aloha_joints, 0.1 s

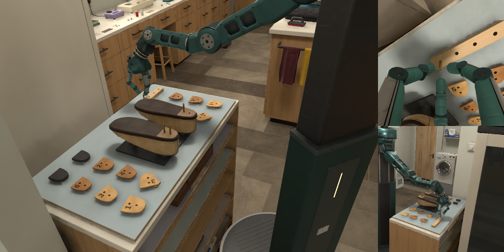R joints -36 51 41 25 -60 139, 545 394 81, 0 0 -100, -32 -95 0, 25, tips 0 -21 152, 18 10 152, -18 10 152. Torso joints 773. Base. Camera -594 615 664, 77 -29 -57, -38 -92 -5
[-0.635, 0.888, 0.713, 0.442, -1.041, 2.422, 0.17, 0.000, -0.021, 0.152, 0.018, 0.010, 0.152, -0.018, 0.010, 0.152, 0.773, 0.000, 0.000, 0.000]

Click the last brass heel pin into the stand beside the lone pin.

[-0.637, 0.883, 0.716, 0.443, -1.035, 2.419, 0.17, 0.000, -0.021, 0.153, 0.018, 0.011, 0.152, -0.017, 0.010, 0.152, 0.773, 0.000, 0.000, 0.000]
